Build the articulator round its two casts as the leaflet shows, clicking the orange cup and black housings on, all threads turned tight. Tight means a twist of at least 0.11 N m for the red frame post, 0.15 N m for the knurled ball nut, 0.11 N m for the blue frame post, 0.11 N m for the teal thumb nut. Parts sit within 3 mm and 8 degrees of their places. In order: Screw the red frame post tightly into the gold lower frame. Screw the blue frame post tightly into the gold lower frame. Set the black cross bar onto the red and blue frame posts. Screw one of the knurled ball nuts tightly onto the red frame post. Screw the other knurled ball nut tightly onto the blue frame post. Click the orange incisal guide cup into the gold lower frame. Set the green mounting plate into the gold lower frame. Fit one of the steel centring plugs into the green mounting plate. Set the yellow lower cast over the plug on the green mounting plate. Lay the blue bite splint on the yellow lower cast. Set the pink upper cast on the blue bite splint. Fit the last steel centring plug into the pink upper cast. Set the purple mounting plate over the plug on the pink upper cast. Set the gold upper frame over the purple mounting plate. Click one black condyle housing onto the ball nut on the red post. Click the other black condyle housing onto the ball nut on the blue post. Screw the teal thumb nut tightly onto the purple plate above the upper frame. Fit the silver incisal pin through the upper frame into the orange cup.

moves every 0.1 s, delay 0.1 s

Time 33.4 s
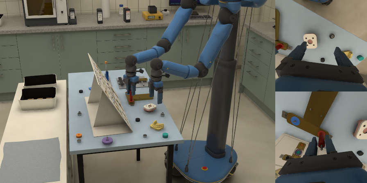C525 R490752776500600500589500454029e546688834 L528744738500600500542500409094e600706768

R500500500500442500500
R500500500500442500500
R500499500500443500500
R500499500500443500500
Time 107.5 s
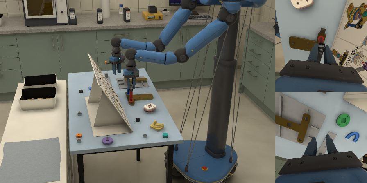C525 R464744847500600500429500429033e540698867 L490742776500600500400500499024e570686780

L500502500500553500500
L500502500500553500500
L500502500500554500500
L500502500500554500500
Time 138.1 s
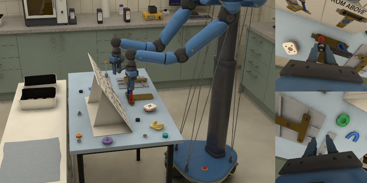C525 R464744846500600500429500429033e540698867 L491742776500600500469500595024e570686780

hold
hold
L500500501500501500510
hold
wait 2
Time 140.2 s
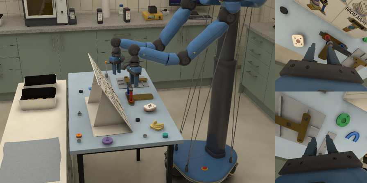C525 R464744847500600500429500429033e540698867 L498733764500600500439500579039e577692774

L528505457500465500500
L529506456500464500500
L529506456500464499500
L529506457500464499500
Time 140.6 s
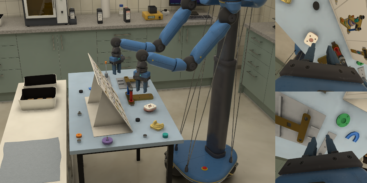C525 R464744846500600500429500429033e540698867 L511736745500600500407500536039e585698766

L528506457500464500500
L528506456500464500500
L529506456500464499500
L529505456499464499500
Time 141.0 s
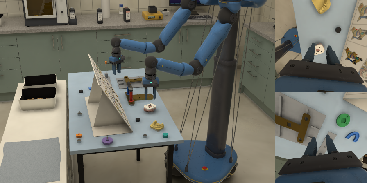C525 R464744847500600500429500429033e540698867 L523738725500600501402500481039e593700759

L528505456499464500500
L528506456499464500500
L529506457500464500500
L527505459500466500500
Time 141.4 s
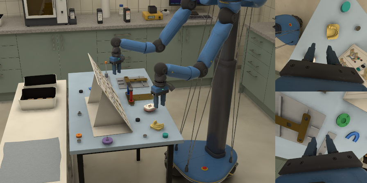C525 R464744846500600500429500429033e540698867 L536741705500600500428500431039e598701751

L525504462499469500500
L521503467499473500500
L517503473500478500500
L513502480500483499500
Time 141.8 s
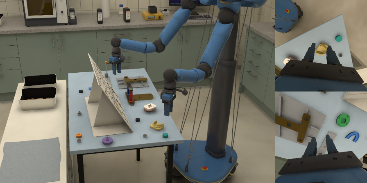C525 R464744846500600500429500429033e540698867 L545743691500600500462500408039e600699746

L510502486500488499500
L505501493499494500500
hold
hold
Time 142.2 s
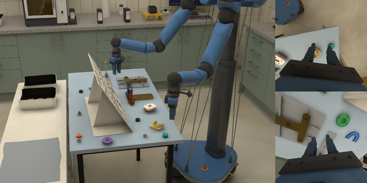C525 R464744846500600500429500429033e540698867 L549744684500600500480500402039e602698743

hold
L500499500
B500502499
B500506497
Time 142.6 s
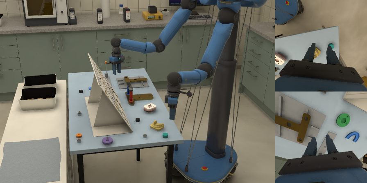C525 R464744847500600500429500429033e540698867 L549744684500600500480500402039e602698743

B499510495
B499514492
B499518490
B499522488
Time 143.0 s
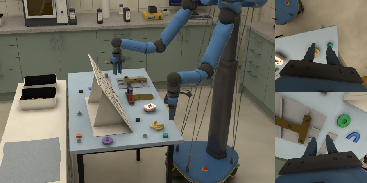C525 R466744846500600500428500431033e543698864 L548744681500600500478500402039e602698738

B499526487
B499529484
B499533482
B498536481
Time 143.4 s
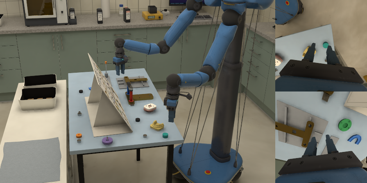C525 R472744842500600500425500434033e550698856 L547744675500600500474500404039e603698728

R501499499 B498540479
B498543477
B499545476
B499548474
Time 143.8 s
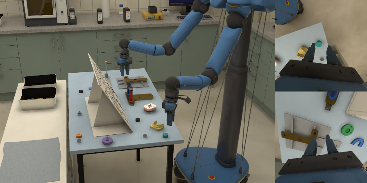C525 R481744837500600500421500439033e560698845 L544744664500600500467500406039e604698714

B498551472
B498553471
B498554471
B498557470
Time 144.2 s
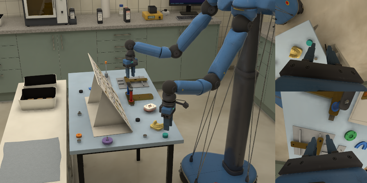C525 R490744830500600500416500445033e569699834 L540744654500600500460500408039e603698700

B498559469
B499560468
B499560467
B498561467
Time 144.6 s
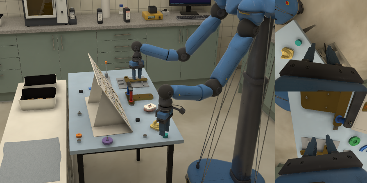C525 R501744820500600500411500454033e580698817 L534744640500600500451500413039e601698680

B498562467
B498562467
B498562467
B498561467
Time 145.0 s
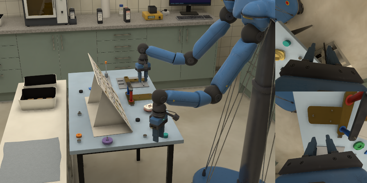C525 R513744808500600500407500464033e592698793 L524744624500600500442500419039e595698654

B499561467
B499560468
B498559468
B498557469
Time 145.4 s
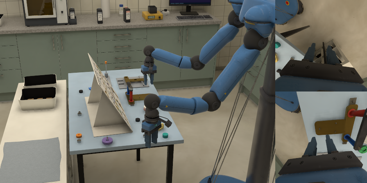C525 R521744795500600500403500474033e599699773 L514744612500600500434500425039e588698635

B498556470
B498554471
B498552472
B499550474
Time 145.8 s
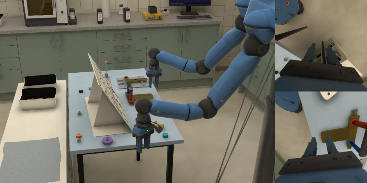C525 R529744783500600500401500483033e603698754 L505744601500600500427500432039e580698618

B499547475
B498544476
B498541478
B499538480
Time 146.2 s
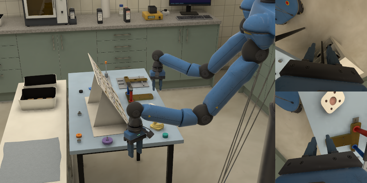C525 R533744773500600500400500491033e606699738 L495744593500600500422500437039e573698604

B499535481
B498531483
B498527485
B499524487
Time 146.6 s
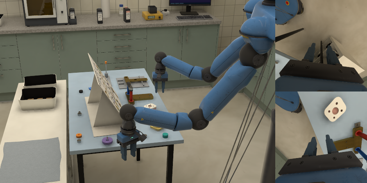C525 R537744765500600500400500496033e607699727 L488744588500600500419500442039e566698595

B499520489
B499516491
B500512494
B500508496
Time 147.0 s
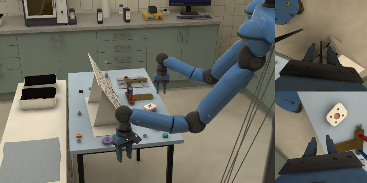C525 R538744761500600500400500500033e607699722 L485744585500600500417500445039e563698590

B500504498
B500503497
B502506493
B503513486
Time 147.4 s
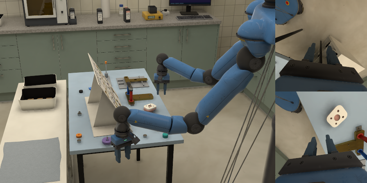C525 R539744760500600500400500501033e607698720 L483744585500600500416500446039e561698590

B505519478
B507525471
B510531465
B512537458
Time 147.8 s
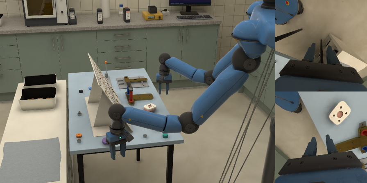C525 R543744761500600500400500508033e608698715 L474743591500600500412500452039e551698589

B513542452
B514546447
B516550441
B518554436
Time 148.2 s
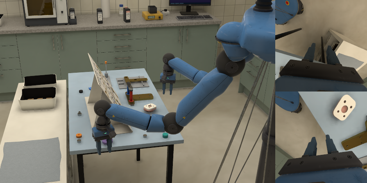C525 R549744761500600500402500521033e608698708 L459744601500600500407500464039e537698589

B520558432
B521561429
B522563426
B523564424
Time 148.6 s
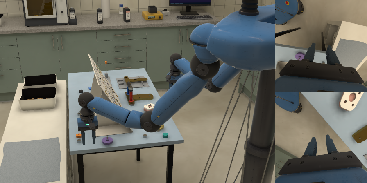C525 R561744759500600500410500544033e605698692 L435744625500600500401500487039e505698596

B523566423
B523566422
B523567421
B523566421
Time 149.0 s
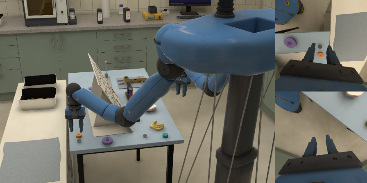C525 R573744754500600500423500564033e599698679 L418744655500600500401500511039e478698610

B522565423
B522564425
B521562427
B520560430
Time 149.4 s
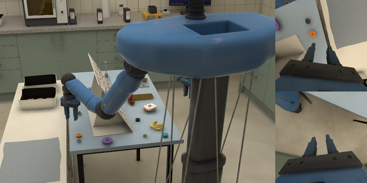C525 R582744747500600500441500581033e590698667 L408744687500600500406500535039e457698629

B519556434
B518552439
B516548444
B513544449
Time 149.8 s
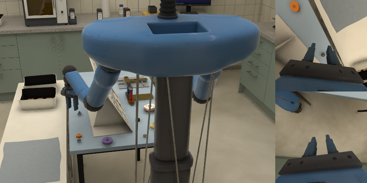C525 R588744740500600500456500590033e583698662 L406744712500600500414500551039e446698644

B512539454
B510534460
B508528468
B506522475
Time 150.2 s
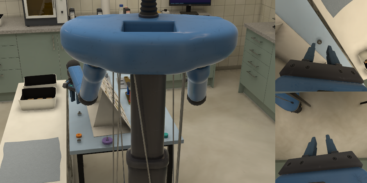C525 R592744734500600500471500596033e574699656 L408744734500600500423500564039e436698662

B505516481
B503510488
hold
hold
